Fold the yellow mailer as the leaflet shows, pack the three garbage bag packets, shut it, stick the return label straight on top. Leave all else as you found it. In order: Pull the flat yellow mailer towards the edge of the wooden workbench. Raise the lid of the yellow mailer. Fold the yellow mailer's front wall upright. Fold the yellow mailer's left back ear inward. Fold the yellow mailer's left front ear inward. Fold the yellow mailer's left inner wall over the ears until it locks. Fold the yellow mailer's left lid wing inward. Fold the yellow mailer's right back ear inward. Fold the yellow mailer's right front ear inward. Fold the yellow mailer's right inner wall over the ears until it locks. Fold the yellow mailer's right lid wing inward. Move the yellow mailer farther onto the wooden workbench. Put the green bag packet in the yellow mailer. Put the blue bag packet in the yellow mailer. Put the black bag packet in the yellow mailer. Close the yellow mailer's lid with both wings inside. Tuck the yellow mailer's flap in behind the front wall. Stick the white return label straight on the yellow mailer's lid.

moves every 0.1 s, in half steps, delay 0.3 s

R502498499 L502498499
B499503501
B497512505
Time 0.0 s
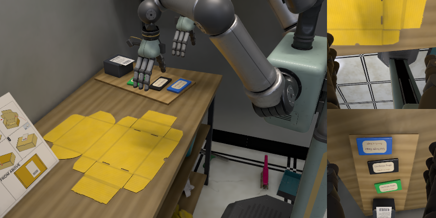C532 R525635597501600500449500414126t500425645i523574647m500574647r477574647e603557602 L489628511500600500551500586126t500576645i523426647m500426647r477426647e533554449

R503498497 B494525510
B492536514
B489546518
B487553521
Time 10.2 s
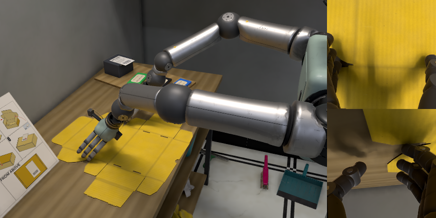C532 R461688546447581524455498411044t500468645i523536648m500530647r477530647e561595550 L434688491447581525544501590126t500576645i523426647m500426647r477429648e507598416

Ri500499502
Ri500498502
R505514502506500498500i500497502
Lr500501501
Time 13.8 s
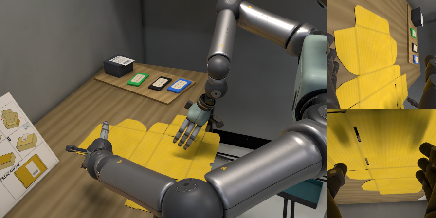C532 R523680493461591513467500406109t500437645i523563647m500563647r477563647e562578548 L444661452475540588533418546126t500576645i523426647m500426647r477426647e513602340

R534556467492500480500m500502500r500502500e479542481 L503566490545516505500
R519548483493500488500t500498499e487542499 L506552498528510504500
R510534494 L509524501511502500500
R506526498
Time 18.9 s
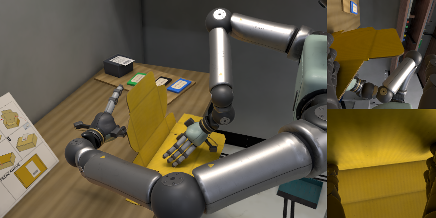C532 R510689485431572511475490404126t500424645i523574646m500574647r477574647e551586533 L467635466535505593502400505126t500576645i523426646m500426647r477427647e508609351

L551554503487510505500r500498500
L548562506487508505500r500496499
L547566509488508507500r500496498
L539568510490504506500r500497498
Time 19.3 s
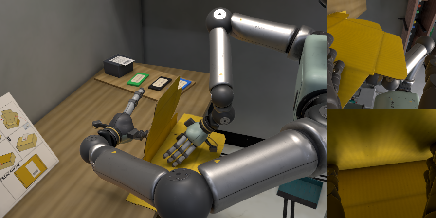C532 R511689485431572511475490404126t500424645i523574647m500574647r477574647e551586533 L482639464544513589506401511126t500576645i523426647m500426647r477433649e509602347

L531564511493500505500r500497499
L516540508
Rt500502500 L507516508500500500500
hold
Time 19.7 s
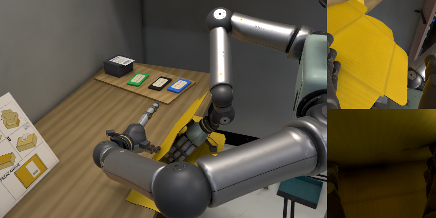C532 R510689485431572510475490404126t500424645i523574647m500574647r477574647e551585533 L491652464548524584512403521126t500576645i523426647m500426647r477427647e508599348

L504506509504498498500r500498499
Lr500498499
Rt500502501
Lr500497499
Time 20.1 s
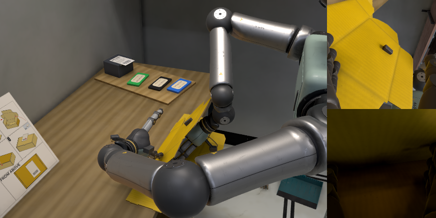C532 R511689485431572510475490404126t500424644i523574647m500574647r477574647e551585533 L493657464548528583514404524126t500575645i523426647m500426647r477427647e508599349

Rt500503502 L492500507506498498500t500498500i500503500m500503500r500501500
Ri500499500 L463484500509492496500t500494500i500506500m500506500r500505500
L434470492513488495500t500491500i500509500m500509500r500509500
Rt500502501 L419466481513488495500t500490500i500510500m500510500r500511500
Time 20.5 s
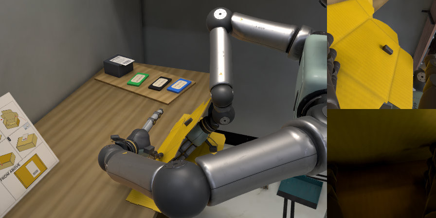C532 R511689485431572510475490404126t500424644i523574647m500574647r477574647e551586533 L493657464548528583514404524126t500576645i523426647m500426647r477427647e508599349

L420472473510488494500t500490500i500510500m500510500r500510500
L423480465510490494500t500492500i500510500m500510500r500510500
Ri500497501 L425490459509490496500t500494500i500511500m500511500r500510500
L425496455507492497500t500494500i500511500m500511500r500510500
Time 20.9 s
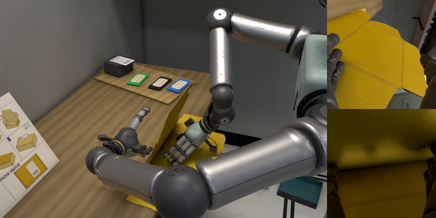C532 R511689485431572511475491404126t500425645i523575646m500574647r477574647e551586533 L481652462543521588509402518114t500567645i523436647m500436647r477436647e508603348

L425500453507492497500t500493500i500511500m500511500r500510500
Ri500497502 L426502452507492497500t500492500i500511500m500511500r500511500
R505518502499500492500 L444502458501490497500t500492499i500512500m500511500r500511500
R500508506495500476500 L490504476484482498500t500491499i500512500m500512500r500511500
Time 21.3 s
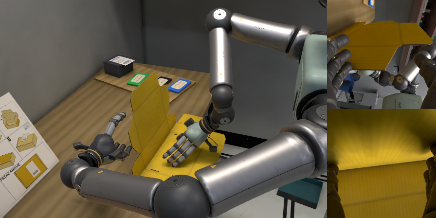C532 R510689485431572511475491404126t500424645i523575646m500574647r477574647e551586533 L464649453538513592505401512093t500559646i523448647m500449647r477448647e509609349

R495496509494502464500i500496502 L535506490470474500500t500491500i500511500m500511500r500511500
R490488513492502454500t500501500 L562508492461470499500t500490500i500505500m500505500r500505500
R485488517487504443500t500500499i500495502e521476526 L572514490452464498500t500490500i500504500m500505500r500505500
R482492518485504433500t500499499i500499500e505488502 L578518490447460498500t500490500
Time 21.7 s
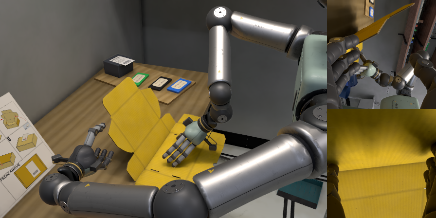C532 R510689486437577510474492404126t500425645i523575646m500574647r477574647e553583535 L453650444529515594501401515071t500550645i523462647m500461647r477461647e509610347

R482498518486504430500t500498499i500501499e486506477 L581520491445462497500t500490500e541458453
R484502513488504444500i500502499e474518463 L579520492445462497500t500493499i500505499m500505499r500505499
R493512505492504471500i500502499 L578520494445462497500t500499500i500501500m500500499r500501500
R501522502 L583524496446460494500t500498500m500499500
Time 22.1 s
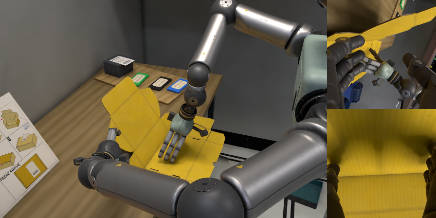C532 R507688489475597505469497405126t500426645i523571648m500574647r477574647e556578540 L466653442505545589492411546054t500540645i523468647m500469647r477468647e520592330

R503524503500500500500 L590526502447458492500t500498500r500499500
R503520503 L597530510454454489500
L605538518466448486500e442438621
R503518503m500499500 L611546524473444483500e441442645
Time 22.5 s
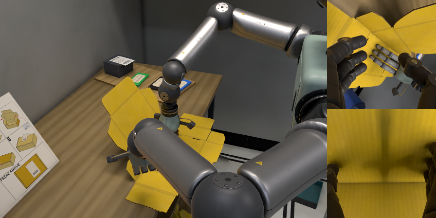C532 R505691490501600500466500406126t500425645i523574647m500574647r477574647e553581535 L483659439485577562471436571047t500535645i523470647m500470646r477470647e523584328

Rt500500501r500499500 L613546527479444481500e450454668
R503518503 L614544529481444480500
Rm500499500 L615546528481444480500
L606552528487450488500e496492681
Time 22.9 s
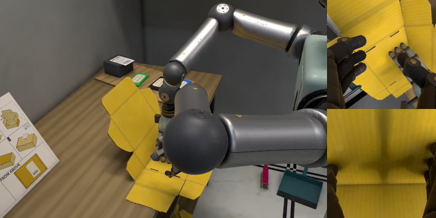C532 R505691490500600499467499406126t500424644i523574646m500575647r477575647e553582535 L505667441476592532439460568046t500533645i523470647m500469647r477470647e512571352

Rt500501500 L588564525497462503500e513512680
L569564519503476514500
L539538512504488509500
L513512505
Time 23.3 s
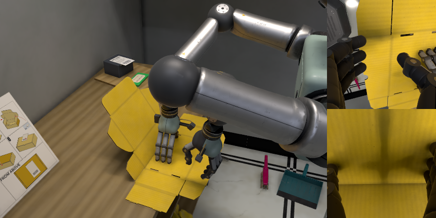C532 R505691490500600500467500406126t500424645i523574647m500574646r477574646e553582535 L529677447478597512413476542046t500533645i523470647m500469647r477470647e507567392

Rm500498501
L499500498500500500500
Rt500501501r500498501
hold
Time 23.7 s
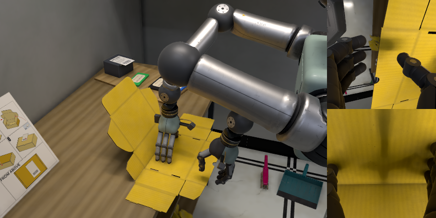C532 R505691490500600500467500406126t500424645i523574646m500575646r477575646e552582534 L538686450471595511410469532046t500533645i523470647m500469647r477470647e510572415

hold
Ri500500501m500498502
L499500498
Rt500502500r500498501 L497500499
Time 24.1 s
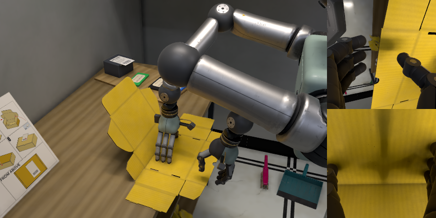C532 R505691490500600499467499406126t500424645i523574646m500575646r477574646e553582535 L538686450471595511410469532046t500533645i523470647m500469647r477470647e510572415

hold
Rm500497501
Ri500499500
hold
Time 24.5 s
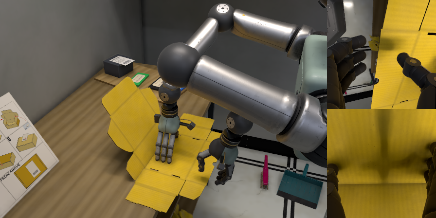C532 R505691490500600499467499406126t500424645i523574647m500575647r477574646e553582535 L538686450471595511410469532046t500533645i523470647m500469647r477470647e510572414

Rt500502501m500497500 L495512498502502506500
L487530499505506513500
Rt500502502i500499500 L479536502507508517500
Rm500497501 L472530505507506517500
Rt500503502 L465520510506504515500
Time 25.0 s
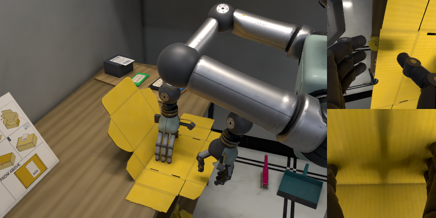C532 R505691490500600499467499406126t500424644i523574647m500574647r477574646e553582535 L537687450469595511411467532046t500533645i523470647m500469647r477470647e510573415

Rr500498501 L460506514505502513500
L469486513502500506500
L485462506498500494500
L489450505492500486500e491448435
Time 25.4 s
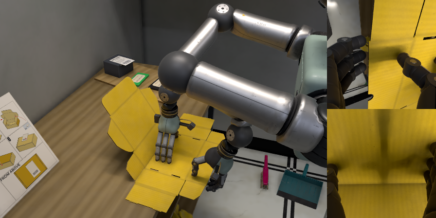C532 R505691490500600500467500406126t500424645i523574646m500574646r477574647e553582535 L531694451459590517417456534046t500533645i523470647m500469647r477470647e510579420

Rt500503501m500497502 L482450509492500480500m500501500e492450421
L473454513491500478500
L468458517490500476500i500502499r500502500
L459464521489500474500m500503499r500503499
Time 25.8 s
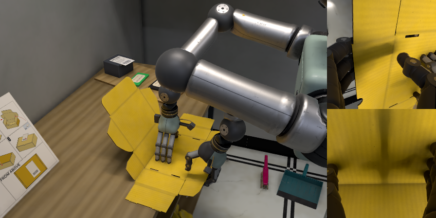C532 R505691490500600500467500406126t500424645i523574646m500574646r477574647e553582535 L526688452461591516416458535047t500533645i523468647m500468647r477468647e509573412

L453472523491500473500i500504499m500504499r500504499
L450484527491500473500
Rt500504501 L450496527489500472500i500505499m500505499r500505499
L450506527491500473500r500506499
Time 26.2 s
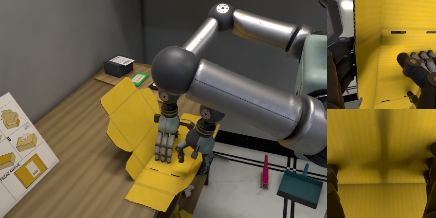C532 R505691490500600499466499406126t500424645i523574646m500574647r477574647e553582535 L520680455477597508410476537048t500533645i523467647m500467647r477467647e507567398

Rm500496501 L452514526494500481500i500505499m500506499
Rt500504502i500499501r500497501 L466512518498500490500i500505499r500506499
L485504511i500505499m500506499r500506499
Li500505499r500506499
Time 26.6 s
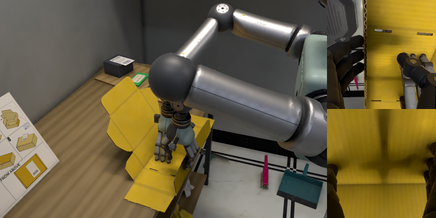C532 R505691490500600499466499406126t500424644i523574646m500574647r477574647e553582535 L510680459497600501408497538047t500533645i523468647m500467647r477467647e506570396

Li500505499
L499498503m500505499r500506499
L519492492503500507500
Rt500505502 L554482478508500519500e506474478
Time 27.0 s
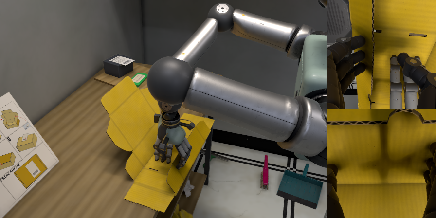C532 R505691490499600499466499406126t500424645i523574647m500574646r477574647e553582535 L506681461502600499408502539046t500533645i523469646m500469647r477469647e505573398

L577484466511500526500e509470481
Rm500496502 L586496462511500528500i500499501e509478501
L558478472i500497501m500497501r500499500
L513438490498500494500r500496501
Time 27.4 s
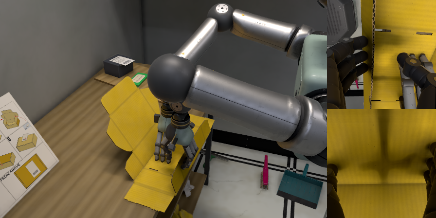C532 R505691490500600499466499406126t500424645i523574647m500574646r477574647e553582535 L513679458493600503408492539042t500533645i523473646m500473646r477473646e506570395

L463438504491500478500m500496501
L424470514489500472500i500498500m500498500
Rt500505503 L408510523491500478500i500499500r500498500
Ri500498501 L413542525495500489500
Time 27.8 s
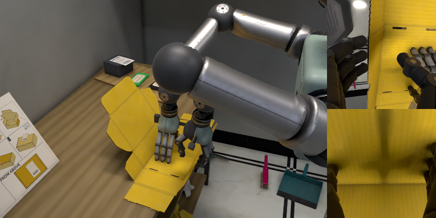C532 R505691491500600500466499406126t500424645i523575647m500574647r477574646e553582535 L521671454487599506409486539044t500533645i523471646m500471647r477472646e508563392

L439570519e487544536
Rt500505502i500498500 L471594510
L494588502
L500562500
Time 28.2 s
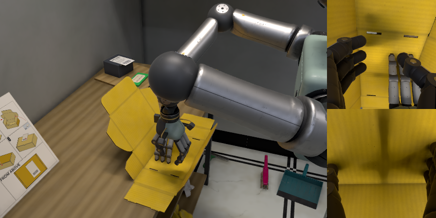C532 R505691490500600500466500406126t500424645i523574647m500574647r477574647e553582535 L502675458501600500408501539045t500533645i523470646m500470647r477470647e507567392

L503534501
hold
hold
R509512505i500497501
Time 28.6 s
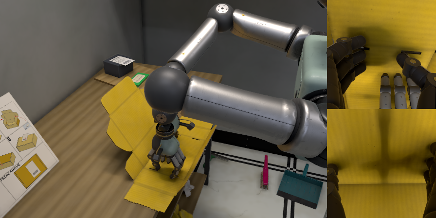C532 R505691490500600500466500406126t500424645i523574646m500574647r477574647e553582535 L500690459500600500408500539045t500532645i523470646m500469647r477469647e504577397

R520478527501502497500t500505500i500495500m500495500r500495500
R535440548t500507500i500491501m500492500r500492500e539456547
R544420549498484501500t500508499i500490500m500491499r500491500e552436552 Lt500501501i500500501m500500501
R549424534498458501500t500509499i500490500m500491500r500491500 Lr500501501
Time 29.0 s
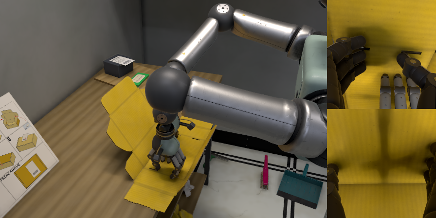C532 R505691491500600500466500406126t500426646i523573646m500574647r477574647e553582535 L500690459500600500408500539045t500532644i523470646m500469646r477469646e504578397

R544440512500442500500t500508499i500496500m500496500r500496500
R536452492502434499500i500496500m500496500r500496500 Li500500501
R534466482501432497500t500500499m500497500r500497500 Lt500501501
R538476476499432498500t500500499e512468493
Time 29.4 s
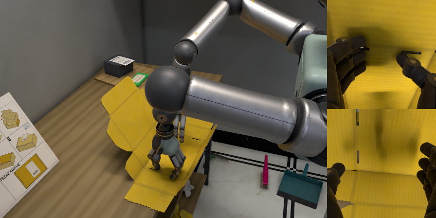C532 R515675500500600500485499401108t500436646i523561647m500562647r477562647e563571545 L500690459500600500408500539045t500532645i523470646m500469646r477469646e504577397

R540486471497430499500t500499500i500501500m500501500r500501500 Lm500500501
R544492469499430498500t500513502i500493501m500493501r500493501 Lt500502501i500500501
R545498467499432498500t500501501i500499500m500499500r500499500
R544500465498432496500t500507501i500497500m500498500r500498500
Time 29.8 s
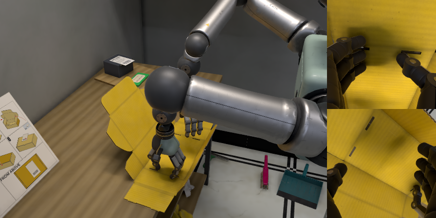C532 R523668496500600499536499407103t500438645i523558647m500559647r477559647e567563546 L500690459500600500408500539045t500532645i523469646m500469647r477469647e504577397

R547510466497432497500t500497499i500503499m500502499r500502499e495490483
R541528468497436499500
R527570480499458498500
R507600495499482498500i500501500 Lt500502501i500499501
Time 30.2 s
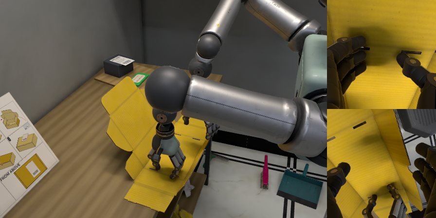C532 R533668489502600499578498437096t500443646i523556647m500557647r477557647e568559543 L500690459500600500408500539044t500532645i523470647m500470647r477470647e504577397

R476574510
R451528522e488520496
R442506528e496504495 Lm500499500
R445502525
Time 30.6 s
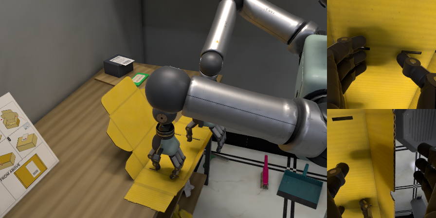C532 R537684485504600499592496460099t500441645i523558646m500558647r477558647e562566540 L500690459500600500408500539044t500532645i523470647m500470647r477470647e504578397

R465500514
R487502505
R498514501i500499500 Lt500503501i500499501
R500526500
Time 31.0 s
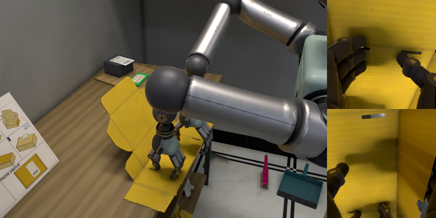C532 R525686490504600499592496460100t500441645i523559646m500558646r477559646e560569539 L500690459500600500408500539044t500532645i523470647m500470647r477470647e504578397

R501532502
R501528502
R499526503m500498501r500498501
Ri500496501m500496501r500496501 Lr500500499
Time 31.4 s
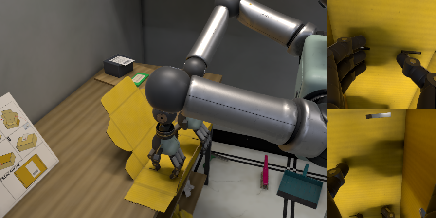C532 R524688490504600499592496460100t500441645i523558646m500558646r477559646e558571539 L500690459500600500408500539044t500532645i523470647m500470647r477470647e504578397

Rm500496502 Li500498500
Rt500499500i500495502m500495502r500495502
R498518505m500494502r500495502 Li500497500r500499500
R492512507i500495502r500495502 Li500497501
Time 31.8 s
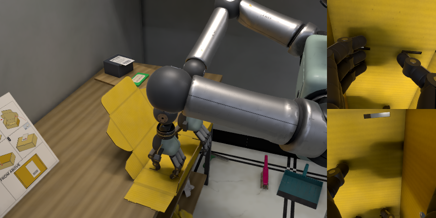C532 R525690490504600498592495460102t500441645i523561646m500561646r477561646e558572539 L500690459499600500408499539045t500532645i523470647m500469647r477470647e504578397

R487508510 Lt500503500m500500501
R490514508i500496501m500495501r500496501
R497520503 Lm500501501r500500501
R503518501m500498500r500498500 Lt500503501
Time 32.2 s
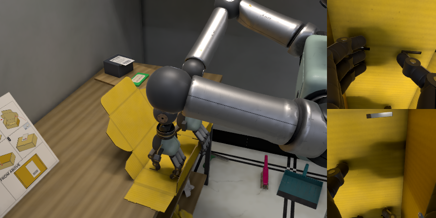C532 R523690491505600498591495460100t500440645i523558647m500558647r477558647e558572539 L500690459499600500408499539045t500532645i523470646m500469646r477470646e504578397

Ri500499500r500499500
Rm500501500
Ri500501500r500501500
Rr500501499
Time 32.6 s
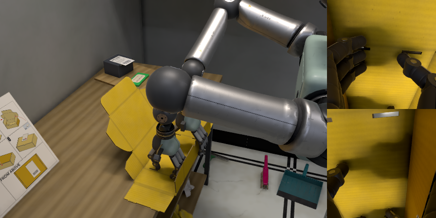C532 R522690491502600499591498460096t500441645i523555647m500555647r477555647e558573539 L500690459500600500408500539045t500533645i523470646m500469646r477470646e504578397

R504508500i500502499m500501499r500502499 Li500496502
R508502499t500498500m500502499 Lr500499501
R506508500
R504514500i500501500r500501500
Rt500500501i500501500m500501500r500501500 Li500496501
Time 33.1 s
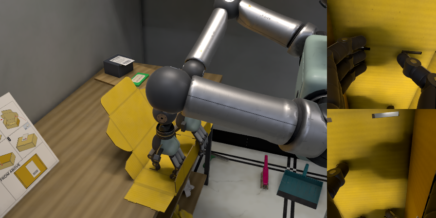C532 R523691491502600499592498460098t500441645i523557647m500556647r477556647e558573539 L500690459500600500408500539045t500532645i523470646m500469646r477470647e504578397

Rt500501501
hold
Rt500502501 Lr500498500
R503514501t500503501 L502510499i500495501
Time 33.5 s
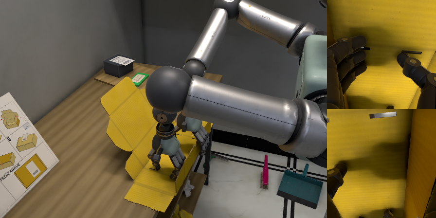C532 R523691491501600499592498460102t500438644i523558647m500558646r477558646e558573539 L500690459500600500408500539045t500532645i523470647m500469647r477470647e504578397

R503516501500500500500 L502472499
R504518500502500506500t500503501 L498428496502500499500t500502501
R507518501 L481410480513500490500t500499500i500501500r500501500e507454428
Rt500502501i500499500m500499500 L463428457526498479500i500503499r500501500e503478382
R504514500 L451468438539496464500
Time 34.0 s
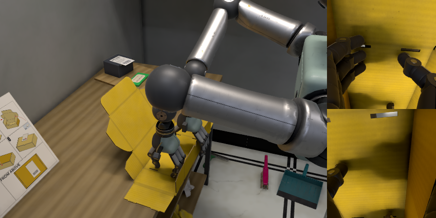C532 R523691491498600500591502459101t500440645i523559646m500559646r477558646e558572539 L500686459500600500408500539047t500534645i523466648m500470647r477469647e504576396

L449506432549494456500m500500499
L449526432552492453500i500501500
Rt500504501 L444528438550490454500
L429530460545490458500
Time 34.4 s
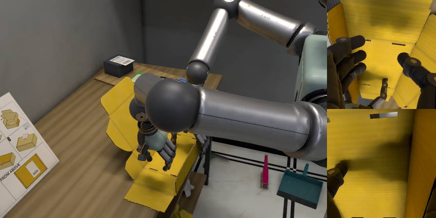C532 R523691491496600501591504460101t500439645i523558646m500558646r477558646e558573539 L493674449519596522408510538046t500533645i523469647m500470647r477469647e505573374

Ri500500501r500499501 L413534484540490460500
Rm500500501 L419530507526492470500
L427524521515494479500
Rt500504501i500499500r500499500 L432518530510494483500
